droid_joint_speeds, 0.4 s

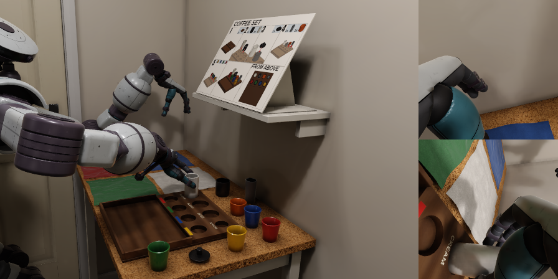R joints 101 102 -84 132 -140 24 168, 600 -480 83, 63 -40 -67, 54 84 0, 45, tips 22 23 153, 30 89 154, 6 89 154. L joints 96 -10 -27 87 3 -114 30, 839 -112 264, 0 0 -100, -100 0 0, 119, tips 21 13 152, 30 -130 154, 6 -130 154. Torso joints 336. Base. Camera -231 -1388 570, 69 68 -26, 71 -71 4

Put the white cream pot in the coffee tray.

[0.19, -0.02, -0.21, -0.01, -0.04, 0.01, -0.01, 0.74, 0.000, 0.000, 0.000, 0.000, 0.000, 0.000, 0.000, 0.000, 0.000, 0.00, 0.00, 0.00, 0.00, 0.00, 0.00, 0.00, 0.00, 0.000, 0.000, 0.000, 0.000, 0.000, 0.000, 0.000, 0.000, 0.000, 0.000, 0.000, 0.000, 0.000]
